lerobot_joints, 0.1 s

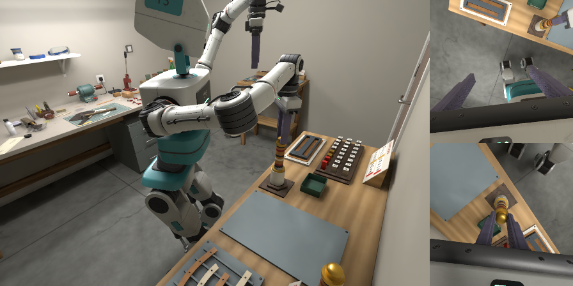R joints 107 26 -87 92 -74 100 -131, 456 -96 215, 0 0 -100, -31 95 0, 26. L joints 160 29 -117 87 148 -107 52, 337 160 439, 0 0 -100, 0 -100 0, 128. Torso joints 336. Base. Camera 389 -832 604, -22 85 -49, 97 22 -5
{"right_j1.pos": 106.6, "right_j2.pos": 26.3, "right_j3.pos": -86.6, "right_j4.pos": 91.7, "right_j5.pos": -74.4, "right_j6.pos": 100.0, "right_j7.pos": -130.7, "right_grip.pos": 21, "left_j1.pos": 160.2, "left_j2.pos": 28.9, "left_j3.pos": -117.2, "left_j4.pos": 86.7, "left_j5.pos": 147.8, "left_j6.pos": -107.1, "left_j7.pos": 51.8, "left_grip.pos": 100, "t1.pos": 336.4, "forward.pos": 0.0, "left.pos": 0.0, "turn_left.pos": 0.0}

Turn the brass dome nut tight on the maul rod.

{"right_j1.pos": 107.1, "right_j2.pos": 26.3, "right_j3.pos": -87.3, "right_j4.pos": 91.8, "right_j5.pos": -74.0, "right_j6.pos": 99.5, "right_j7.pos": -119.3, "right_grip.pos": 0, "left_j1.pos": 160.2, "left_j2.pos": 28.9, "left_j3.pos": -117.2, "left_j4.pos": 86.7, "left_j5.pos": 147.8, "left_j6.pos": -107.1, "left_j7.pos": 51.8, "left_grip.pos": 100, "t1.pos": 336.3, "forward.pos": -0.1, "left.pos": 0.0, "turn_left.pos": 0.0}
